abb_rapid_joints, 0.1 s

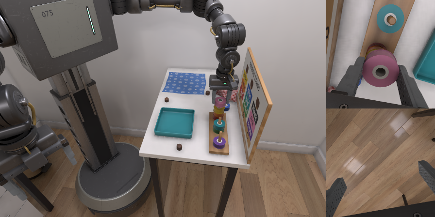R joints 111 44 -114 113 -76 10 157, 484 -315 1048, 0 0 -100, 0 100 0, 110. L joints 89 39 -108 80 -72 2 -101, 573 354 918, 0 0 -100, -79 -61 0, 48. Torso joints 807. Base. Camera 878 -301 1451, -55 54 -63, 73 68 -6
T_ROB_R: MoveAbsJ [110.6,43.9,-113.8,113.2,-75.9,9.9,157.4], vmax, fine, tool0;
T_ROB_R: g_MoveTo 110.0;
T_ROB_L: MoveAbsJ [88.7,38.7,-107.7,80.0,-71.6,2.1,-100.7], vmax, fine, tool0;
T_ROB_L: g_MoveTo 47.8;
Set_torso [807.0];
Set_base [0.0,0.0,0.0];

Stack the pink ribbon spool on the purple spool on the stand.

T_ROB_L: MoveAbsJ [88.3,31.4,-107.4,72.8,-71.7,3.8,-101.3], vmax, fine, tool0;
T_ROB_L: g_MoveTo 44.2;
Set_base [0.2,0.0,0.0];
